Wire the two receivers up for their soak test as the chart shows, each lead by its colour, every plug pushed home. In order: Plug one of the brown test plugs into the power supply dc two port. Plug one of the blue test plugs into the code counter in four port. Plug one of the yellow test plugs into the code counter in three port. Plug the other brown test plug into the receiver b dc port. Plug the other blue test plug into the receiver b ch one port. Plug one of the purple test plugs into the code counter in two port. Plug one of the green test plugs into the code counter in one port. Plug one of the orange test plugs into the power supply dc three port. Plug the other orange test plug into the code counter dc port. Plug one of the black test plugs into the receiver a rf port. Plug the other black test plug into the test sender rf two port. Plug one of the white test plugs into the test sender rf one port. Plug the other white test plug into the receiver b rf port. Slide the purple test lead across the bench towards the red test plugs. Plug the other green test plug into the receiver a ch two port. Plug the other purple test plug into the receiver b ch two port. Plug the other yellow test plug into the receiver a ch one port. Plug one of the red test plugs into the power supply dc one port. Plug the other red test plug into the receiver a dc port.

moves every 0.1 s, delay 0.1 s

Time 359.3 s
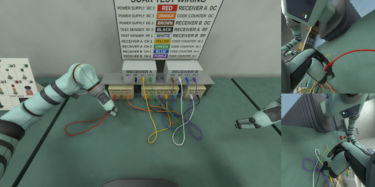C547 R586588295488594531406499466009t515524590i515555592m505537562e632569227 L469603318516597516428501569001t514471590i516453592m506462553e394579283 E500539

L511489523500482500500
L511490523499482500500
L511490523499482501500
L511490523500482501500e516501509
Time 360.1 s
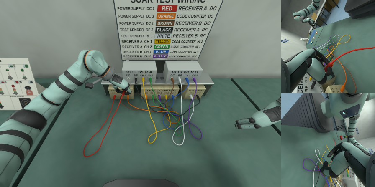C547 R586588295488594531406499466009t515524590i515555592m505537562e632569227 L478596339505598518403501523001t514471590i516453592m506462553e407579292 E500539

L505501522500486500500t504481489i505520485
L503505521500490500500
L501509524501494500500
L499510527
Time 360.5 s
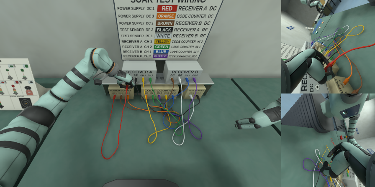C547 R586588295488594531406499466009t515524590i515555592m505537562e632569227 L481597351501599517400501501001t515472590i515453592m506462553e412579294 E500539

L499507523
L499503516
L499500508
hold
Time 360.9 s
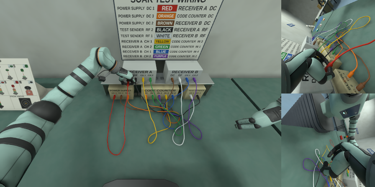C547 R586588295488594531406499466009t515524590i515555592m505537562e632569227 L481600360501599517400501500001t515472590i515453592m506462553e418576297 E500539

L498498500
hold
hold
hold
hold
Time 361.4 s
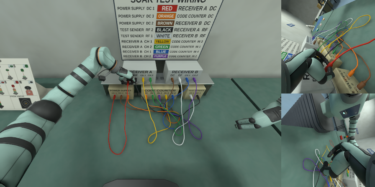C547 R586588295488594531406499466009t515524590i515555592m505537562e632569227 L481600361501598518400501500001t515472590i515453592m506462553e418576298 E500539

hold
hold
L498498498
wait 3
L499499502497501501500
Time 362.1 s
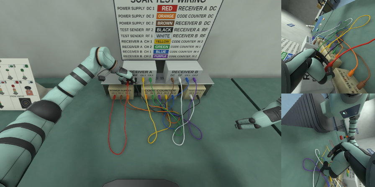C547 R586588295488594531406499466009t515524590i515555592m505537562e632569227 L481600361501598518400501500001t515472590i515453592m506462553e418576298 E500539

L500499504494502501500
L500499505494502500500
L499499505495502500500
L499498505496502500500
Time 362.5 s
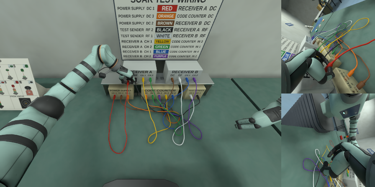C547 R586588295488594531406499466009t515524590i515555592m505537562e632569227 L481600362500599512400500502001t515472590i515453592m506462553e422572300 E500539

L499498505
L499498504
L499498504
L499498503501499501500
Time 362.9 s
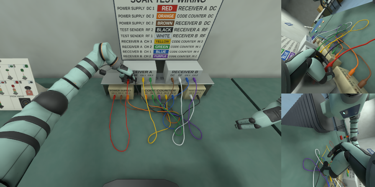C547 R586588295488594531406499466009t515524590i515555592m505537562e632569227 L481601365500600507400500504001t515472590i515453592m506462553e425569302 E500539

L499498502502497500500
L499498501503497500500
L498499501
hold
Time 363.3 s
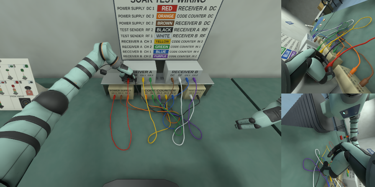C547 R586588295488594531406499466009t515524590i515555592m505537562e632569227 L481600367500600509400499501001t516472590i515453592m506462553e425569302 E500539

L499498500501500500500
hold
L498498500
hold
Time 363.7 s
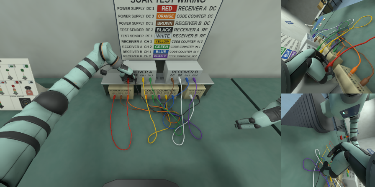C547 R586588295488594531406499466009t515524590i515555592m505537562e632569227 L481600367499599510400499501001t516472590i515453592m506462553e425569302 E500539

L497498502501502499500
L496498503502504498500
L497498504503503499500
L497499505505503500500t501480489i505520483
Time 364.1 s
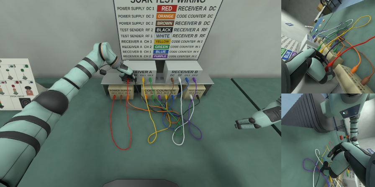C547 R586588295488594531406499466009t515524590i515555592m505537562e632569227 L481600367500599511400500503001t516472590i515453592m506462553e425569302 E500539

L497499505506503500500
L497498505505502499500
L497498506503502499500
L497499507501503500500
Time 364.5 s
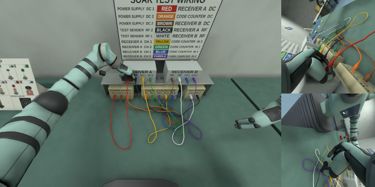C547 R586588296488594531406499466009t515524590i515555592m505537562e632569228 L481600369502598518400501508001t517472590i516453592m506462553e425570302 E500539

L497499507
L497498507t501480487i505519485
hold
hold
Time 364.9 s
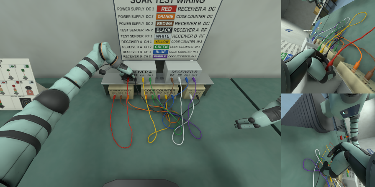C547 R586588296488594532406499466009t515524590i515555592m505537562e631569228 L480600371503598519401500511001t518471590i516453592m506462553e427568304 E500539

hold
L497499503t499489495i502511494
L497498499t499500500i500501500
L497496490t500501500i500499500
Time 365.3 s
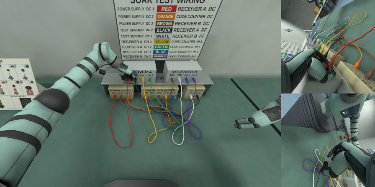C547 R586588296488594531406499466009t515524590i515555592m505537562e631569228 L480600371503598519401500511001t519471590i516452592m506462553e427568303 E500539

L497491479t500502500
L495478469t500502500i499499499
L491467463t500503500i499497499e474504491
L480473460501502499500t498504500i499494499m500501504
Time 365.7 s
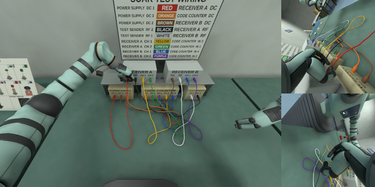C547 R586588295488594531406499466009t515524590i515555592m505537562e632569226 L480597363502598519401500511003t518472590i516451593m506462553e418571299 E500539

L469484461501504499500t497502500m500501506
L462493463501505500500i500497500m500501506
L459497463501504500500t498500500m500500505
L458499463501504499500m500500504
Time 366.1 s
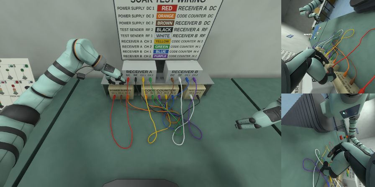C547 R586588295488594531406499466009t515524590i515555592m505537562e632569227 L468588346504597523401500515008t516476590i515445591m506464558e401574291 E500539

L458499463502505499500
L458499463502505500500e466504463
L458499463501504500500
L459499463501504500500
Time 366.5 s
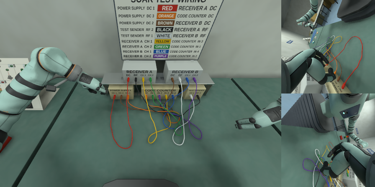C547 R586588295488594531406499466009t515524590i515555592m505537562e632569227 L450588330506596527402500521008t515476590i515445592m506464562e385577275 E500539

L459500463501504500500
L458500463501504500500
L458499463502505500500e479494451
L459499463502505500500
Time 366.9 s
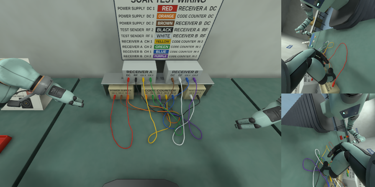C547 R586588295488594531406499466009t515524590i515555592m505537562e632569227 L432588314508595530403500526009t515476590i515445592m506464562e372575254 E500539

L460500464501504500500
L464499467501504500500
L470499473501503500500
L482499485500502500500
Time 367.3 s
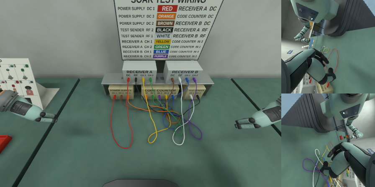C547 R586588296488594531406499466009t515524590i515555592m505537562e632569227 L415588299511594533405500532008t515476590i515445592m506464562e366573232 E500539

L494499495
hold
hold
hold
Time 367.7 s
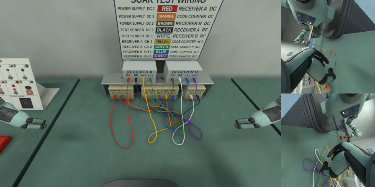C547 R586588296488594531406499466009t515524590i515555592m505537562e632569228 L410588295512594533406500534008t515476590i515445592m506464562e365572227 E500539

hold
hold
hold
L501499499
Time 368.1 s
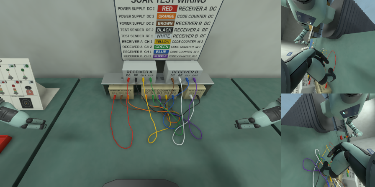C547 R586588296488594531406500466009t515524590i515555592m505537562e632569228 L410588295512594532406500534008t515476590i515445592m506464562e365571227 E500539

hold
hold
hold
hold
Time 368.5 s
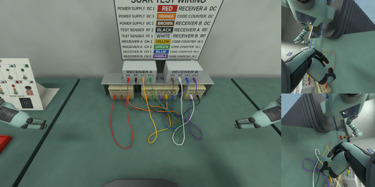C547 R586588296488594531406499466009t515524590i515555592m505537562e632569227 L411588295512594532406500534008t515476590i515445592m506464562e365572227 E500539

hold
hold
hold
hold
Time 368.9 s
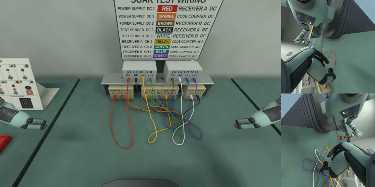C547 R586588296488594531406499466009t515524590i515555592m505537562e632569227 L411588295512594532406500534008t515476590i515445592m506464562e365572227 E500539

hold
hold
hold
hold
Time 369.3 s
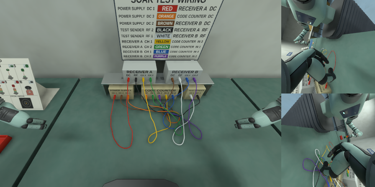C547 R586588296488594531406499466009t515524590i515555592m505537562e632569227 L411588295512594532406500534008t515476590i515445592m506464562e365572227 E500539

done
